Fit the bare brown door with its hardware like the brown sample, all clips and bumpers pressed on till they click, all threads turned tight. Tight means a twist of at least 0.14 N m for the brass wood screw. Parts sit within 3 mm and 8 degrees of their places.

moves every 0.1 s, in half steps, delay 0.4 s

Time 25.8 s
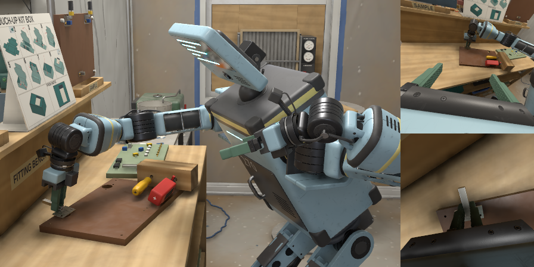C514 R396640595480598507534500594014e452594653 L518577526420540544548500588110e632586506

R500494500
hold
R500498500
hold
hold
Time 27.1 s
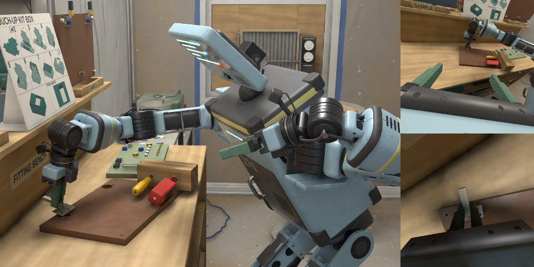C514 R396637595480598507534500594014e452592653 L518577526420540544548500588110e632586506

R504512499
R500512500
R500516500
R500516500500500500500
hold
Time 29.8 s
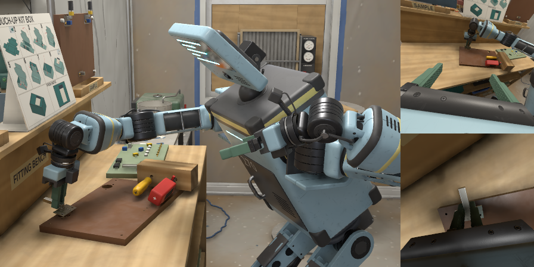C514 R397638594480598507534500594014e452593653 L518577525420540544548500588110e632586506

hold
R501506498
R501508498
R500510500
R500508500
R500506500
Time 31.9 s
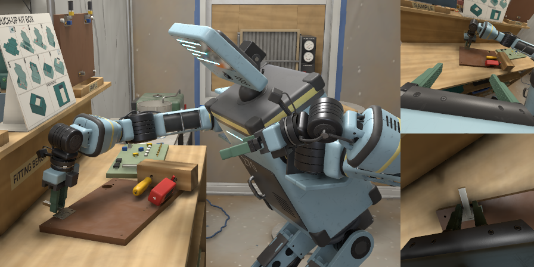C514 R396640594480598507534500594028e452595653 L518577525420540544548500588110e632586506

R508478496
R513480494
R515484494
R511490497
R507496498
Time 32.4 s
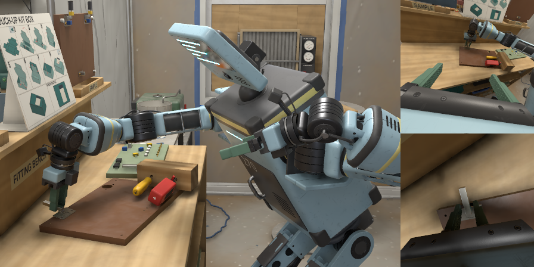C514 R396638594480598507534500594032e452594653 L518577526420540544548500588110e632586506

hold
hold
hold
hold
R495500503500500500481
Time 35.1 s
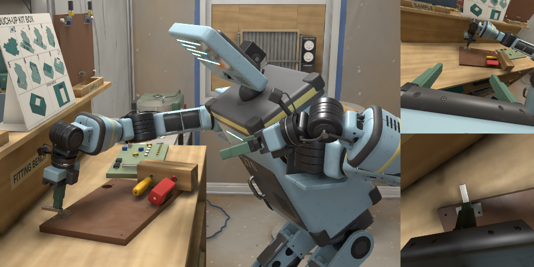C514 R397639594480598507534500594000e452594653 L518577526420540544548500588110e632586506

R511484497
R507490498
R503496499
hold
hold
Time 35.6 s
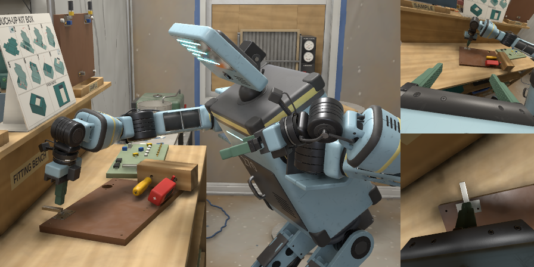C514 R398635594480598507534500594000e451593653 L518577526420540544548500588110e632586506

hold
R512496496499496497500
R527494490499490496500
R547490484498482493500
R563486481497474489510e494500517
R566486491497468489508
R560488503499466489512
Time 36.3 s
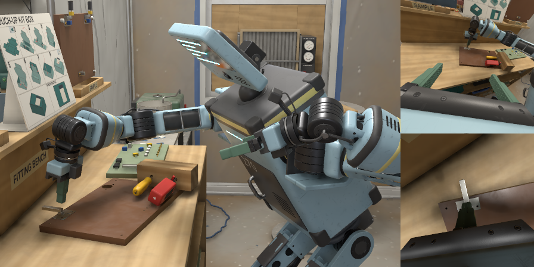C514 R400634593481598506533500594000e451593654 L518577526420540544548500588110e632586506

R552492515501466490500
R547496524501466492513e489500539
R544496527501466492500e489490545
R542494531503466492510e490480543
R542496531503466492500e492480544
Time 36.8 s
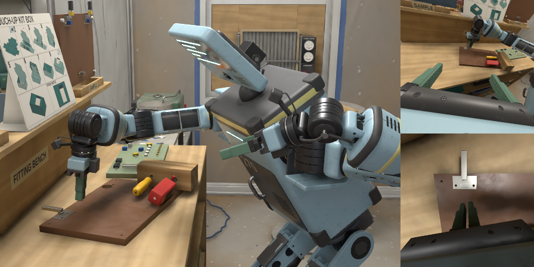C514 R415630590488599501509500600014e449594659 L518577525420540544548500588110e632586506

R543494529500466494508e494482544
R541496529500468494500e495488539
R535496527502472494503e497488528
R525498519502478494500e498490518
R517498512501486496500
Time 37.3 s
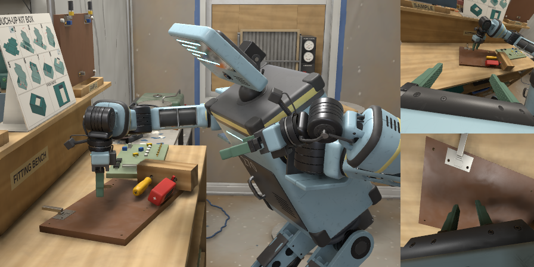C514 R428629598495600500476499597037e447592671 L518577525420540544548500588110e632586506

R513498506501492498500
R507498504501490498510
R503500503501464498500
R500500500500434500508
R500500500500412500500
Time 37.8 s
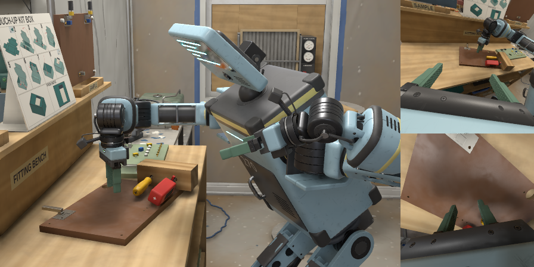C514 R436628604499600500454500589049e446589678 L518577526420540544548500588110e632586506

R500500500500398500508e500496500
R500500500498392499500
R500500500498392499508
R500502500500392500500
R500500500500394500508e500492500
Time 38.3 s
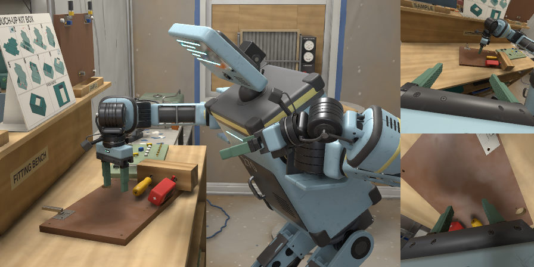C514 R437628604500600500420500559067e446590679 L518577526420540544548500588110e632586506

R500500500500402500500
R500500500500414500508
R500500500500434500500
R498500499500454500500
R500500500500476500500
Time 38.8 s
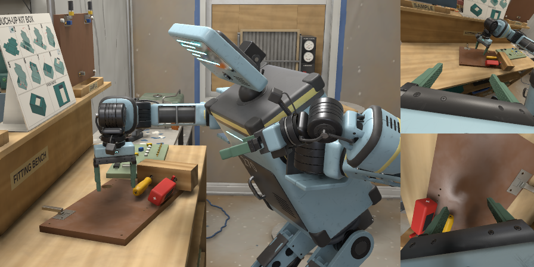C514 R437628604500600500407500463091e446589679 L518577526420540544548500588110e632586506

R500500500500492500500
hold
hold
R500498500 L500498500
R500488500499500502500e503506499 L500490500e502488501
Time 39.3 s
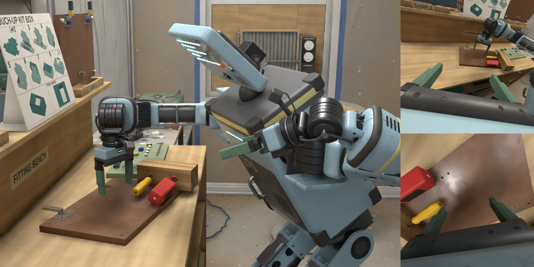C514 R437628604500600501440501420099e446589679 L518577526420540544548500588110e632586506

R500472500e504508493 L502474501e504472501
R500458500e508502490 L502458501499500502500e501464498
R500448500e509492486 L502448501e497460495
R498450499e508482488 L500452500e497458495
R500462500500500500500e509482492 L500462500e499462496
R500462500e511480493 L500462500e501458496
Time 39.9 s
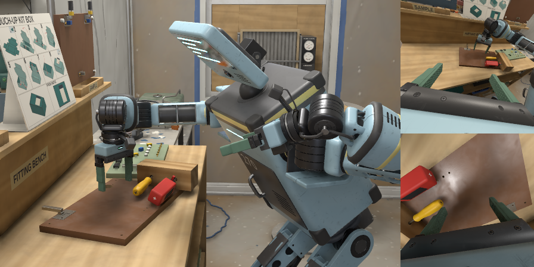C514 R437625604499600500441500420099e446590678 L518574526420540544548500588110e632583506

R500460500e511478493 L500460500e503452499
R500474500e513484494 L498470499e504454499
Re511500493 L496488499501500498500e504468499
R501502498
L500504500
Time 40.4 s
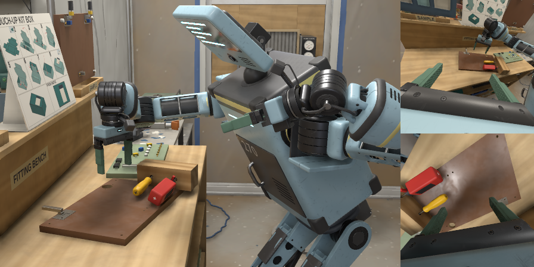C514 R437612604499600500441500420099e449585675 L518561526419539544548501588110e632572505

R500496500500500500500
hold
hold
B495500495
B484499485
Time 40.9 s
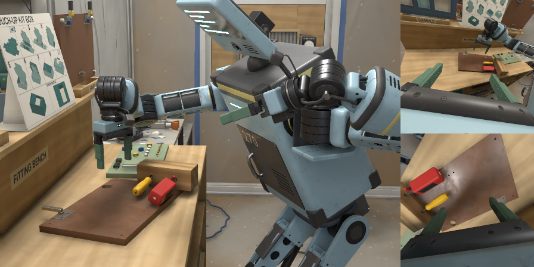C514 R437609604500600500441500420099e451585674 L518558525420540544548500588110e633565505

B471499474
B459499463
B449500454
B442500447
B438500444
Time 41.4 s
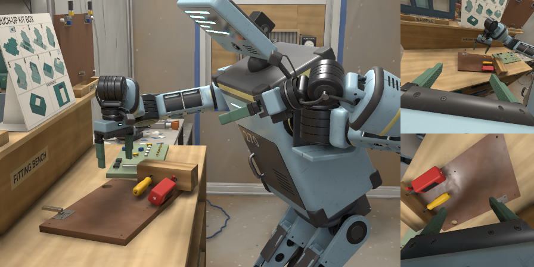C514 R438610607500600500439500421099e454584677 L517558527421540546550500587110e633565505

B438500443
B440500445
B445500449
B452500456
B462500465
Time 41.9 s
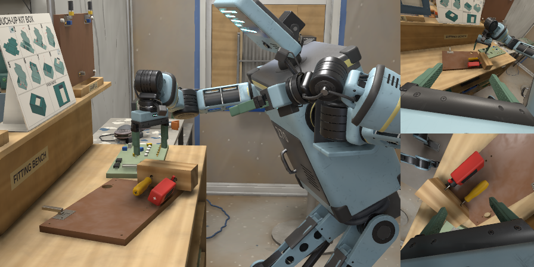C514 R464609640500600500426500433099e491584705 L528558547430540559564500576110e637565504

B474499476
B488499488
hold
hold
hold
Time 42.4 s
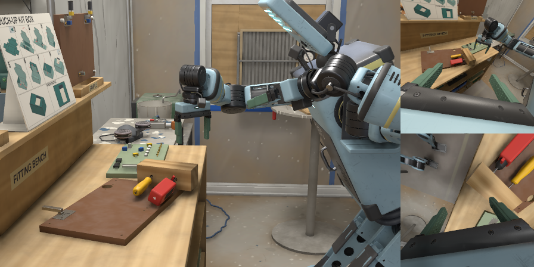C514 R495609667499600500415500447099e533584727 L541557564442540571577500564110e640565503

hold
hold
hold
hold
R495502496500494500500
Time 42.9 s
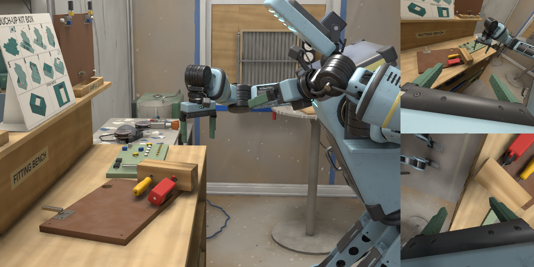C514 R498609670500600500414500449099e538584729 L541558566443540572578500562110e640565503

R488504492500488500500e497484497
R479506487500480500500e494470494
R470508483500472500500e492468487
R465510480500466500500e491468478
R463512477500464500500e492468474
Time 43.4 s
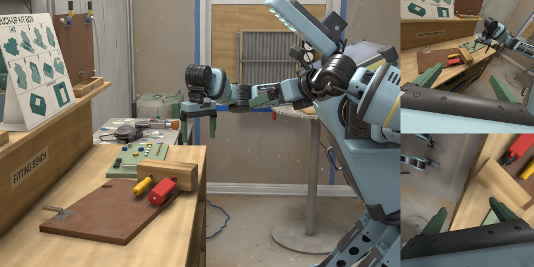C514 R498609670500600500415500448099e538584728 L542558566443540572578500562110e640565503

R463510477498464499500e493470470
R463510477497464501500e492482466
R461510478499466502500
R463512479500466500500
R467512480500466500500
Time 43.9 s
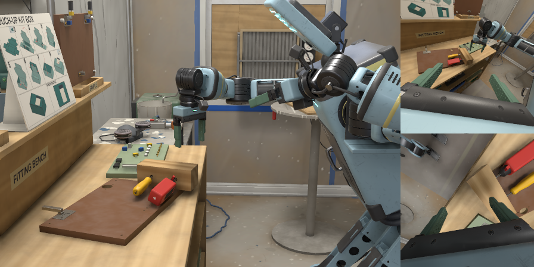C514 R490612665500600501432501427099e536576724 L542557566443540572578500562110e640566503

R470514482499472502500
R472514482499484502500
R475514485
R480512489
R487508494
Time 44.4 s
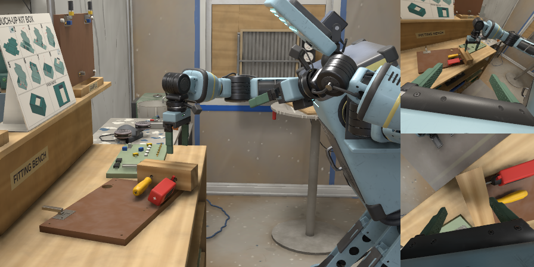C514 R480615660501600500460501409099e534573712 L542558566443540572578500562110e640565503

hold
hold
R501500498
hold
hold
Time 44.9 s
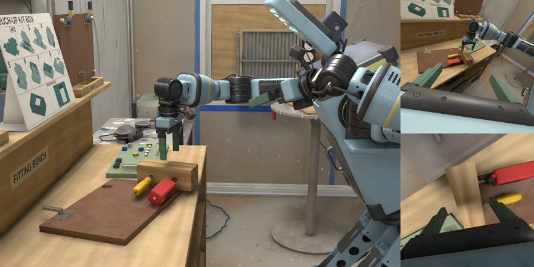C514 R474618656500600500466500406099e534572704 L542558566443540572578500562110e640565503

hold
R498514499500500500496
R498526499500500500490
R499538497
R498542499500500500486
R500538500
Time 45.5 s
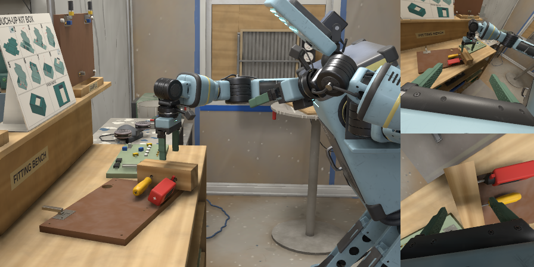C514 R474618656500600500466500406099e534572703 L542558566443540572578500562110e640565503

R500528500
R500518500
R500512500
R500506500
R500502500500500500497
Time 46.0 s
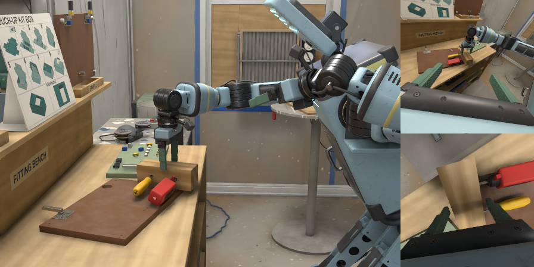C514 R473627656500600500466500406085e534578703 L542558566443540572578500562110e640565503

R500500500500500500460
R500500500500500500460
R500500500500500500460
R500500500500500500490
R500500500500500500490
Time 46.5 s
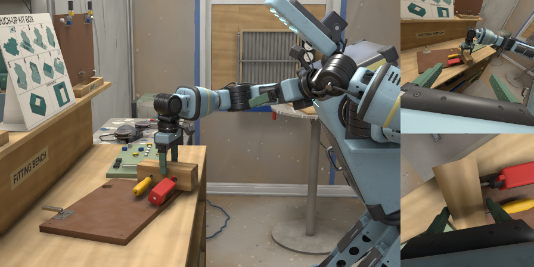C514 R473630656500600500466500406082e534579703 L542558566443540572578500562110e640565503

R500500500500500500490
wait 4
R500494500497500501500
R499488502495500503500
R499480502490500505500
R500472500484500505500
R502472501481500506500e501496547
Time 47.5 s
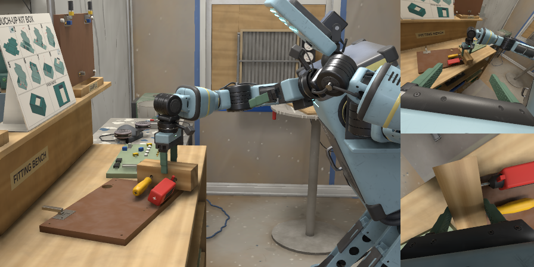C514 R473630656500600500466500406070e534579703 L542558566443540572578500562110e640565503

R501472503483500507500
R499478502488500504500
hold
hold
hold
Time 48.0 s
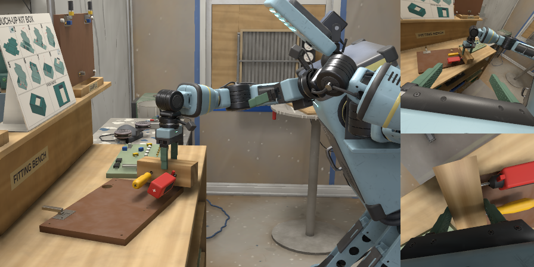C514 R474627656497600492466491406070e534579710 L542557566443540572578500562110e640565503

R503492499495500503500
hold
hold
R498492499496500501500
hold
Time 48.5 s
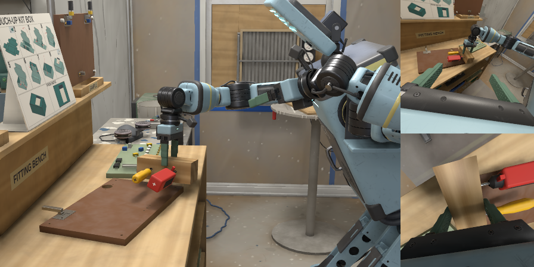C514 R473626657496599488466488407070e534579713 L542558566443540572578500562110e640565503

R501492498
R503492499495500503500
R504492506491504503500
R508488513486510504500
R513486519484514505500
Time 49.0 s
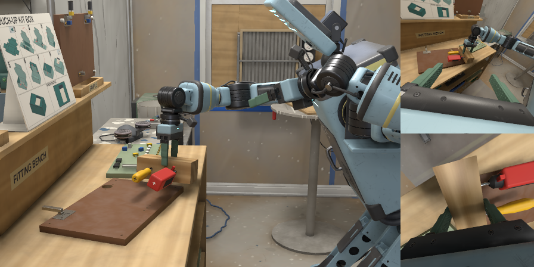C514 R473625657495599487466486407070e534579714 L542558566443540572578500562110e640565503

R514488522483514507500
R513488523480514508500
R515486524480516510500
R516486527480518510500
R516488528479520512500
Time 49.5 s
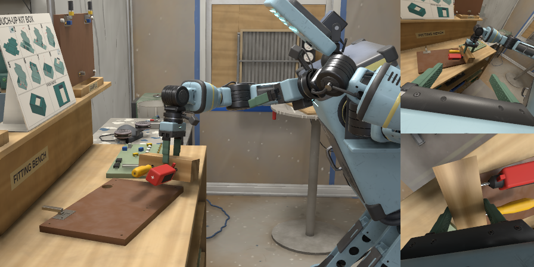C514 R475624659492598481461479410070e536582721 L542558566443540572578500562110e640565503

R517490531477520513500
R519490532476520515500
R519490532478522516500e540516564
R520490530480522516500
R521492530479522518500
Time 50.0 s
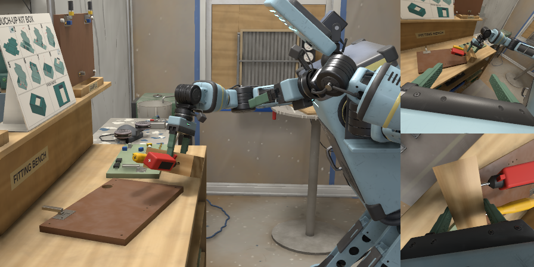C514 R479623666479592468449462423070e542588739 L542558566443540572578500562110e640565503

R523494533478522520500
R522494535480522523500
R523496533482522523500
R521500532481524525500
R521502532481524525500
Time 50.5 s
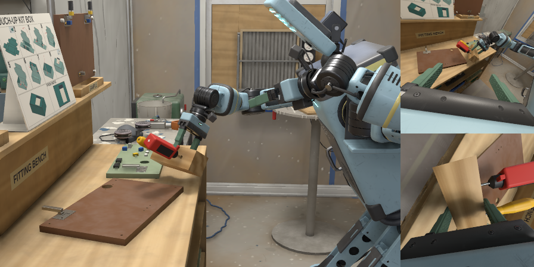C514 R484622675458581459442442443070e554593756 L542558566443540572578500562110e640565503

R521504532484522524500
R521502530487524527500
R520506530487524527500
R520506530487522527500
R517508531491524527500
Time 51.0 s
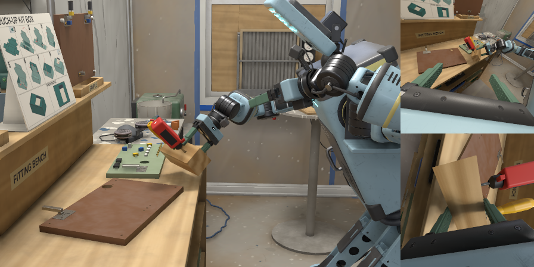C514 R490623684434563460446422468070e570601769 L542558566443540572578500562110e640565503

R518508529493524527500
R516510527493522527500e546538494
R516510527493520527500
R514510526496520526500
R514510526498520525500
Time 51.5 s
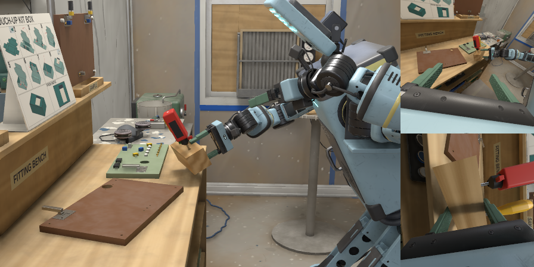C514 R495626693414542472460409488070e585611772 L542558566443540572578500562110e640565503

R513508523499520523500
R512506521499518523500
R513506519499516521500
R511504518500516519500
R508500515501514517500
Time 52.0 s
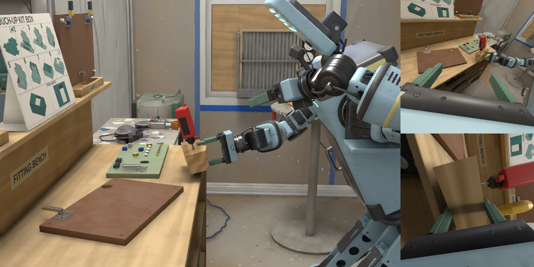C514 R499631700403520488480402499070e598622769 L542558566443540572578500562110e640565503

R506498513501512515500
R506496508503506511500
hold
hold
hold
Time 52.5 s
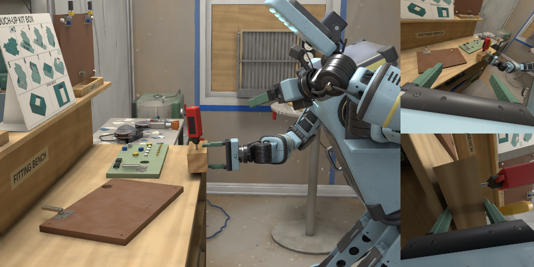C514 R502634705400504504496400502070e605630764 L542558566443540572578500562110e640565503

R500494500
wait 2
R500496500
R498500499502500507500e495502496
R496504499e496504494
R498504499e497504495
R500504500e500504494
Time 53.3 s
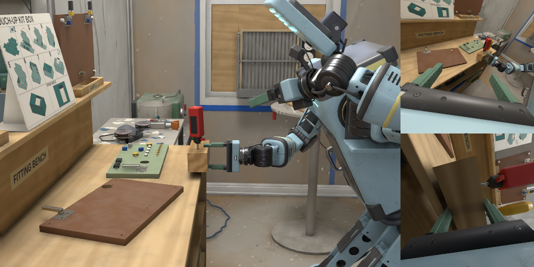C514 R503634706400501506499400501070e606631763 L542558566443540572578500562110e640565503

R500506500e502504494
R500504500e500504494
R503504499e500502494
R503502499e499502496
R500500500e499502496
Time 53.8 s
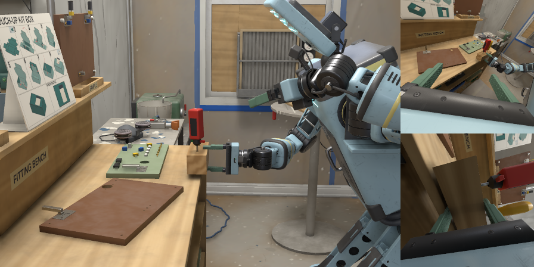C514 R502636706400500506500400500070e606631762 L542558566443540572578500562110e640566503

R500498500501502504500e499504496
R500496500
R500498500501500504500
R500498500
R502498501
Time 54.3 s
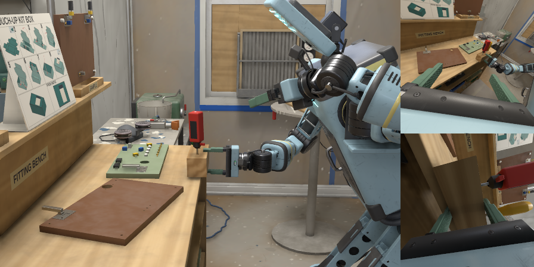C514 R502639706400500506500400500070e607632762 L542558566443540572578500562110e640566503

R503498499
hold
R500498500501500504500
R500498500
R500498500
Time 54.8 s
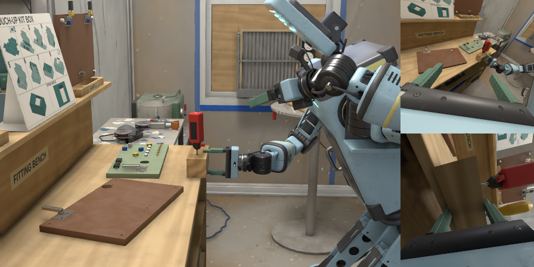C514 R502639706400499507501400500070e607632761 L542558566443540572578500562110e640565503

R500498500
R500500500
R500502500
R500504500
hold
R500498500
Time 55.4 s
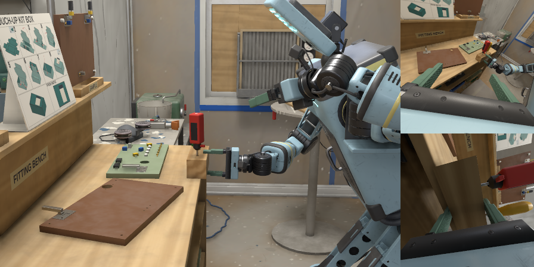C514 R502640706400498507502400499070e607633761 L542558566443540572578500562110e640565503

hold
hold
hold
hold
hold
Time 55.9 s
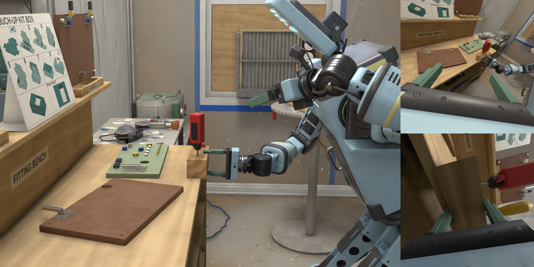C514 R502640706400497507503400499070e607633761 L542558566443540572578500562110e640565503

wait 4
R500500500500500500510
hold
R500502500
R500502500501500498500
hold
hold
R504500499
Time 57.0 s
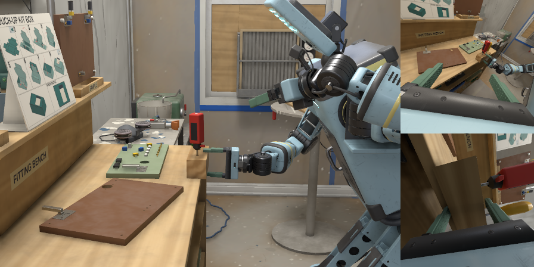C514 R502640706400498507502400499080e607633761 L542558566443540572578500562110e640565503

R509500499
R517500499
R524500498
R526500498
R524500498
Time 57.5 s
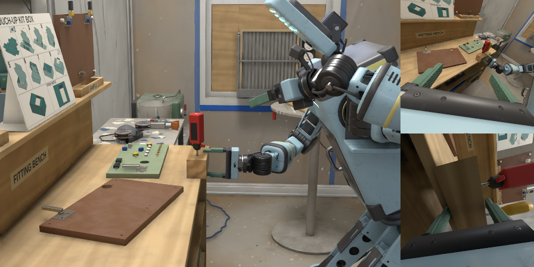C514 R503640706400499507501400499080e607633761 L542558566443540572578500562110e640565503

R513498498
R504500499
hold
R500500500500502500460
R500500500500502500460
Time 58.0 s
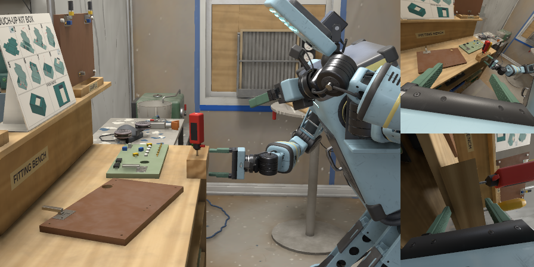C514 R509640706400499507501400499080e611632762 L542558566443540572578500562110e640565503

R500500500500500500460
R500500500500498500460
R500500500500500500460
R500500500500500500471
hold
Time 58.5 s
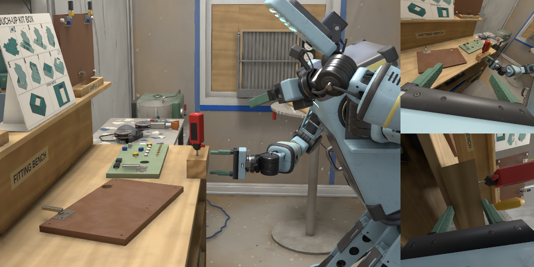C514 R509640706400499508501400499058e611632762 L542558566443540572578500562110e640565503

hold
R497500501
R494504500
R491508501
R489508501
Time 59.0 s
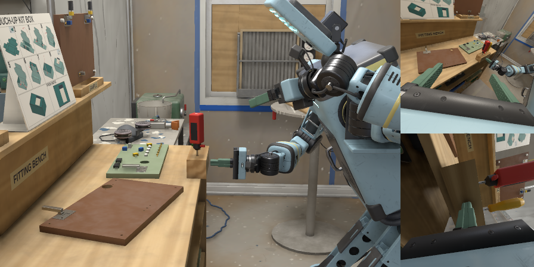C514 R509640706400499507501400499000e611632762 L542558566443540572578500562110e640565503

R489502501
R489500501
R487500500
R483500501
R478500503
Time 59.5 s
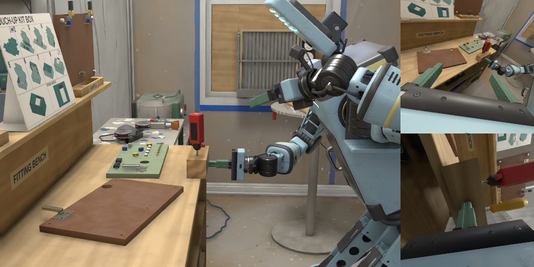C514 R507641706400499507501400499000e610633762 L542558566443540572578500562110e640565503

R473502504
R473502504
R474502502
R474502502
R480502502500500500500
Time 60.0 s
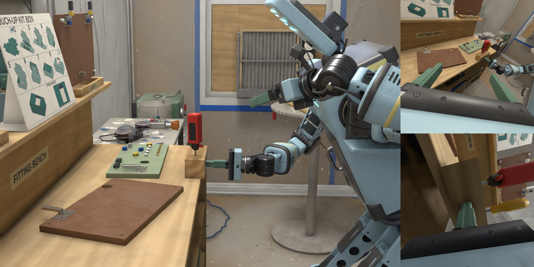C514 R505641706400499507501400499000e609633761 L542557566443540572578500562110e640565503

R487502502e487498500
R491502501
hold
R502502501
R513502500
